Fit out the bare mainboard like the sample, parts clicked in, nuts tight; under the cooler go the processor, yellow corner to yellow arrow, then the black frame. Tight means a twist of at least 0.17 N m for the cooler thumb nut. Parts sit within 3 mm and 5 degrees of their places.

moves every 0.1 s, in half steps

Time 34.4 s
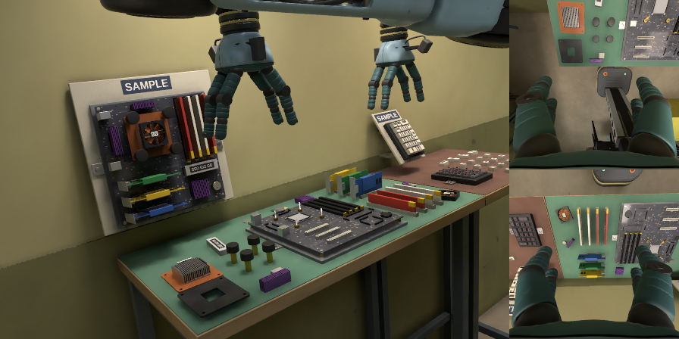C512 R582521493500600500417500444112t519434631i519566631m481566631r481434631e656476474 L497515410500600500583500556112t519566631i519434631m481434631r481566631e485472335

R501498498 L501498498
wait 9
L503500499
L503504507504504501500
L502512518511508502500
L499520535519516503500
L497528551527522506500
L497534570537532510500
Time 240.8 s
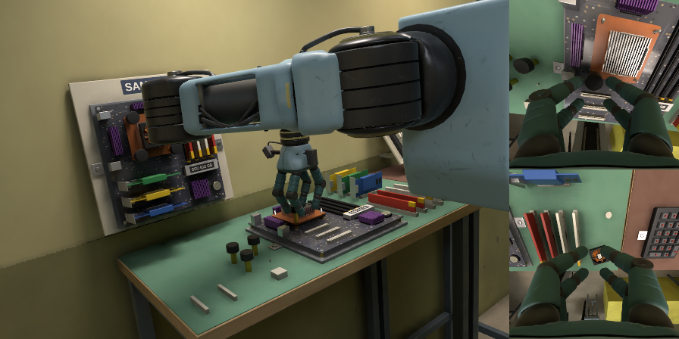C512 R603554505500600500582500557016t519484631i519516631m481516631r481483631e675502479 L518567459500600500565500576030t519523631i519477631m481477631r481522631e473507397

L508498523500334500500
L503500524500336500500e512502518
L499500523500336500500e512498518
L491500520500336500500
L486498520500334500500
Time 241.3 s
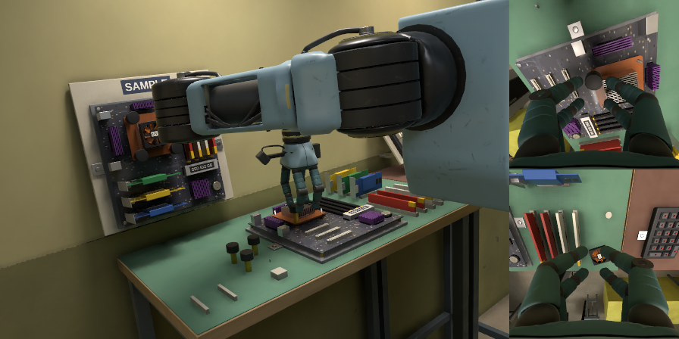C512 R603554505500600500582500557016t519484631i519516631m481516631r481483631e675502479 L519567464500600500459500591030t519523631i519477631m481477631r481523631e475507401

L480498515500334500500
L478498511500334500500
L477500506500336500500
L474500502500336500500
L475500495500336500500
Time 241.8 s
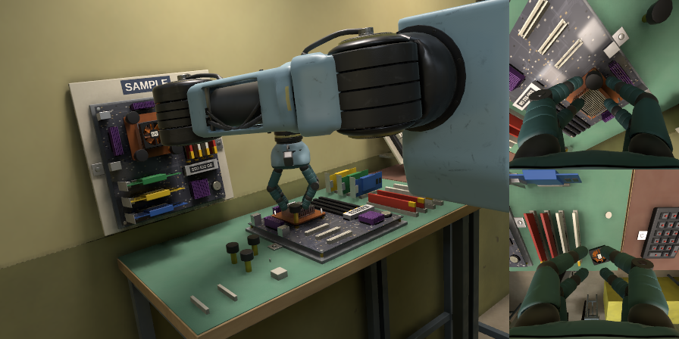C512 R603554505500600500582500557016t519484631i519516631m481516631r481483631e675502479 L515567466500600500400500503030t519523631i519477631m481477631r481523631e475508401

L475498490500344500500
L482498490500384500500
hold
L496500495
L498500496500492500500
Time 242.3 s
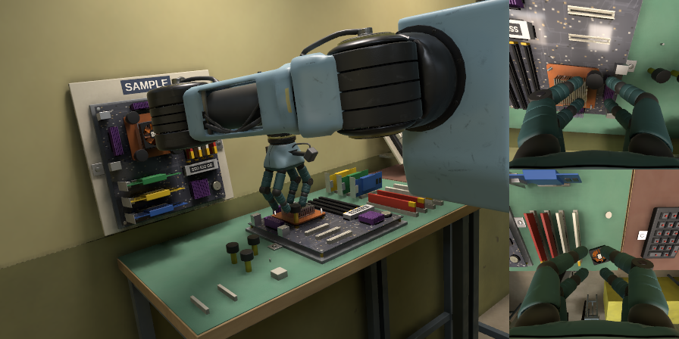C512 R603554505500600500582500557016t519484631i519516631m481516631r481483631e675502479 L512567465500600500423500436030t519523631i519477631m481477631r481523631e474509399

hold
hold
hold
L499498497500502500500t500496500i500505500m500505500r500496500
L501498498500504500500
Lt500496500i500505500m500505500r500496500
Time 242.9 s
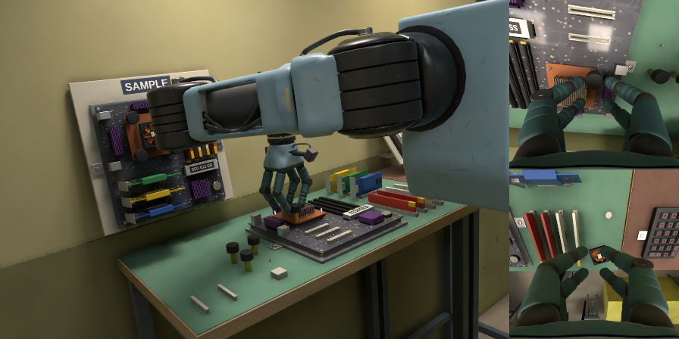C512 R603554505500600500582500557016t519484631i519516631m481516631r481483631e675502479 L512567465500600500424500436025t519521631i519480631m481480631r481521631e474509399

L501498498502510501500t500496500i500505500m500505500r500496500
L507500500502546501500t500501500i500501500r500496500
L512500504500590500500t500501500r500496500
L519500504500626500500t500486495i500522491m500519491r500481492e508490513
L520498502500644500500t500472486i500540475m500537476r500464477
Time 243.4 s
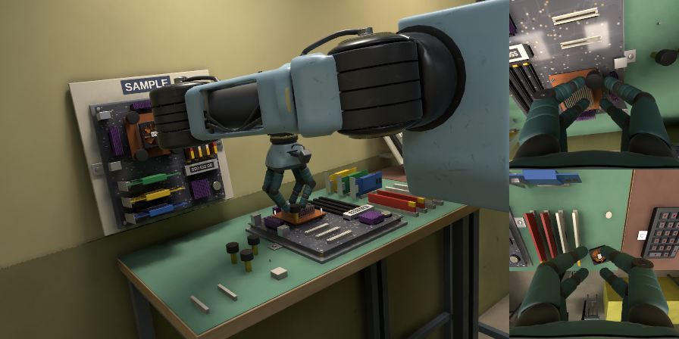C512 R603554505500600500582500557016t519484631i519516631m481516631r481483631e675502479 L513567466500600500405500468021t519519631i519482631m481488630r481513630e475508400

L524498497500650500500t500464477i500550458m500544461r500457462
L523498492500652500500t500468480i500547462m500533471r500467472
L522498486500654500500t500469482i500547464m500532474r500468474
L520496482500654500500t500470483i500546465m500531475r500469475
L516496477500654500500i500545466r500469476
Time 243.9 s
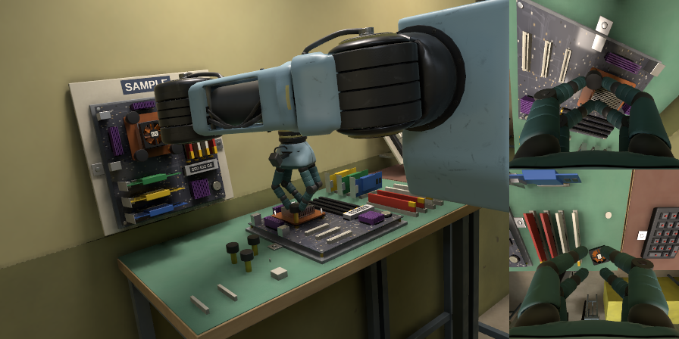C512 R603554505500600500582500557016t519484631i519516631m481516631r481483631e675502479 L518567465500600500424500565017t519516630i519483631m481496626r481506626e476507401

L510496475500654500500t500471484m500530476
L505498472503654499500
L500496471503654499500i500544467r500470477
L495498472502654501500
L488498475502654501500m500529477
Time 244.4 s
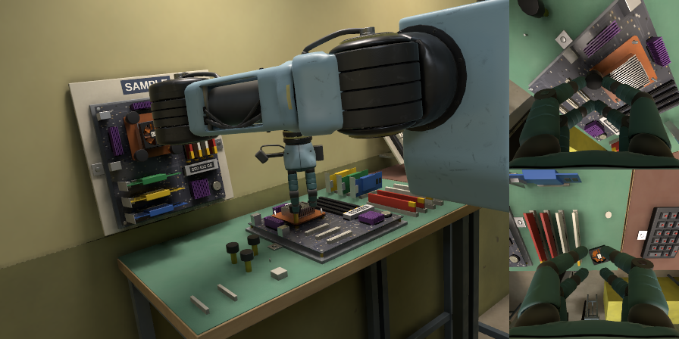C512 R603554505500600500582500557016t519484631i519516631m481516631r481483631e675502479 L520567461501600500518500598017t519516630i519483631m481496626r481506626e474507399

L484496477502654501500
L479496481500654500500e490492483
L476496486500654500500e490490483
L474496489502654501500e490486483
L473496496503654499500
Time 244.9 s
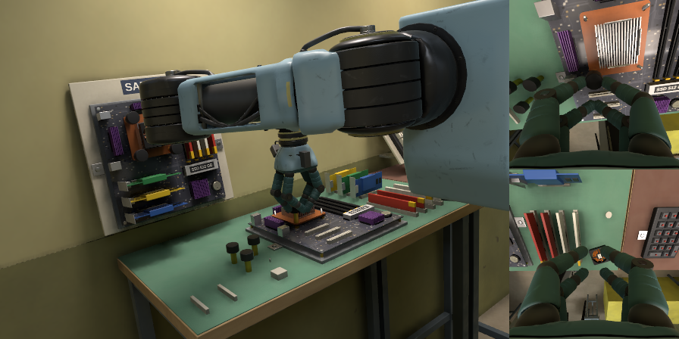C512 R603554505500600500582500557016t519484631i519516631m481516631r481483631e674502479 L517567457500600499594500533017t519516630i519483631m481496626r481506626e472506395

L473498501503654499500
L474496506503654499500
L476496510503654499500
L480496515502654501500
L483496517500656500500
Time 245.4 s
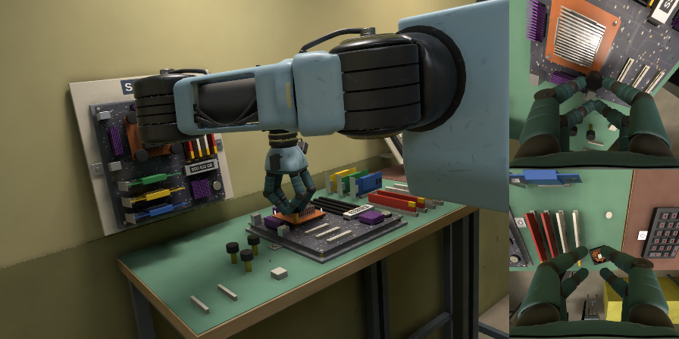C512 R603554505500600500582500557016t519484631i519516631m481516631r481483631e674502479 L512567458500600500576500435017t520517630i519483631m481496626r481506626e471506394

L488496521500656500500
L492496522501648498500
L497496518501608498500t498472485
L500496510501564498500
hold
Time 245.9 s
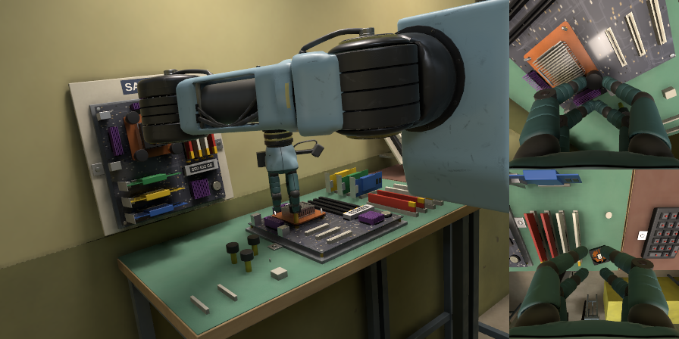C512 R603554505500600500582500557016t519484631i519516631m481516631r481483631e675502479 L510567462500600500500500400017t519517630i519483631m481496626r481506626e472506396

hold
hold
hold
L501496498500498500500t500485494i500525488m500516491r500484491
L501496496500488500500t500499500i500499500m500499500r500499500
L502496489500450500500t500502500i500498500m500498500r500502500
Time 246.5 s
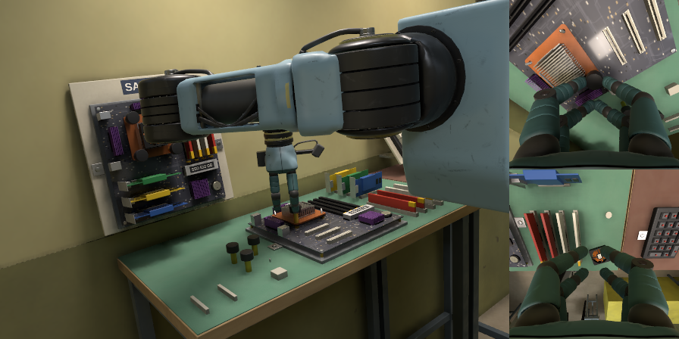C512 R603554505500600500582500557016t519484631i519516631m481516631r481483631e675502479 L510567462500600500498500400019t520518630i519483631m481495627r481506627e472506396

L504498483500404500500t500504500i500496500m500496500r500504500e496496492
L508498478500366500500i500497500e496496492
L511500476500348500500e496498492
L516500477500340500500i500498500m500494501r500506501e496502492
L520500482500338500500t499500501m500490503r500509503e500502500
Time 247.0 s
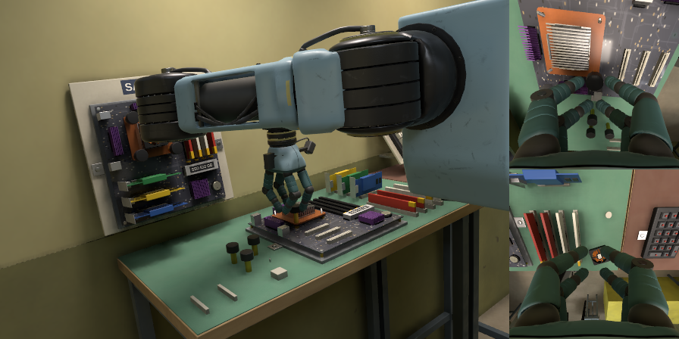C512 R603554505500600500582500557016t519484631i519516631m481516631r481483631e675502479 L512567458500600500571500430027t520522630i519479631m481491627r481511627e471505394

L524498487500336500500m500489503r500510503
L523498492500344500500t499501501i500499500m500490503r500508503
L518498495500386500500r500506502
L509500497500434500500t500501500m500496501
hold
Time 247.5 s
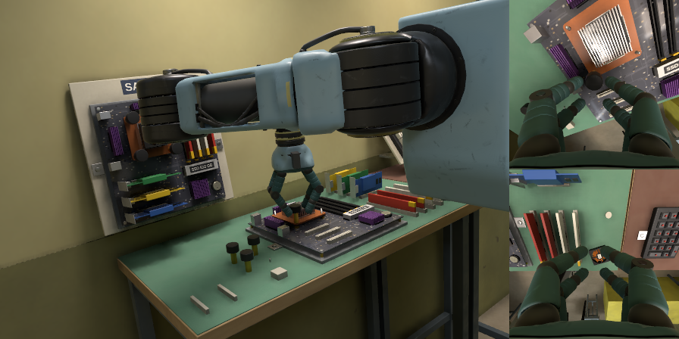C512 R603554505500600500582500557016t519484631i519516631m481516631r481483631e675502479 L516567457500600500599500514029t519523631i519477631m481479631r481522631e471506395

hold
hold
hold
Lt500495500i500505500m500504501r500495500
hold
Lt500495500i500505500m500504500r500495500
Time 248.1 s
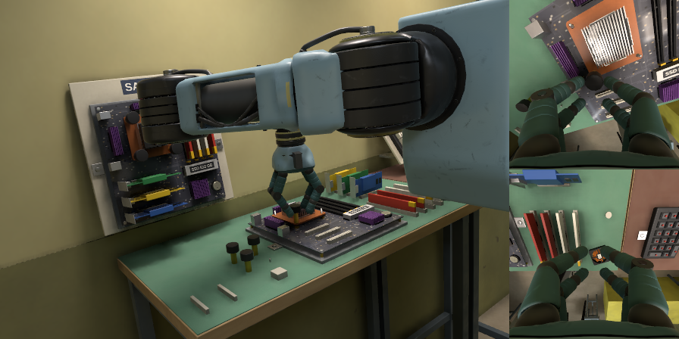C512 R603554505500600500582500557016t519484631i519516631m481516631r481483631e675502479 L516567457500600500599500517024t519520631i519480631m481480631r481520631e471506395

Lt500497500i500505500m500506500r500495500
Lt500500499i500500499m500506500r500495500
Lr500495500
Lm500505500r500495500
Lm500506500r500495500
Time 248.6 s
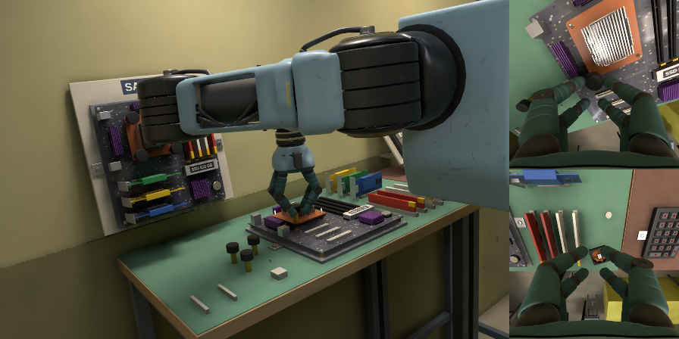C512 R603554505500600500582500557016t519484631i519516631m481516631r481483631e675502479 L516567457500600500599500517024t519520631i519480631m481487631r481513631e471506395

Lt500501500i500499500m500506500r500495500
Lm500506500r500495500
Lm500505500r500495500
Li500501500m500502499r500499499
Lt500485495i500522492m500521488r500479488
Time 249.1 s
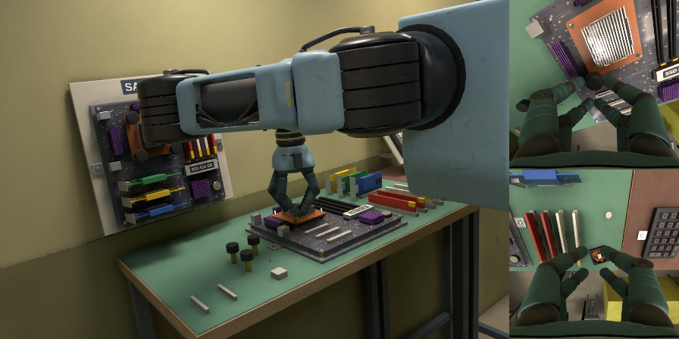C512 R603554505500600500582500557016t519484631i519516631m481516631r481483631e675502479 L516567457500600500599500517025t519521631i519480631m481493632r481508631e471506395

Lt500496500i500504500m500503499r500497499
Lt500498500i500505499m500506498r500494498
Lt500483493i500526487m500526483r500474484
Lt500470483i500543470m500541463r500459464
Lt500466478i500547461m500545453r500456455
L498498496500514500500m500544454
